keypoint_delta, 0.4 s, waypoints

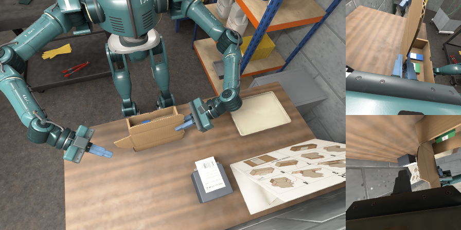R -207 616 158, 83 52 -20, 24 0 97, 0. L 33 620 265, -81 53 -24, -28 0 96, 7. Base. Camera 1623, 2 89 45, 100 -2 0

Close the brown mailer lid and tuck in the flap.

R504500505500501497502501505 L500500500501500495499500504 B500500500
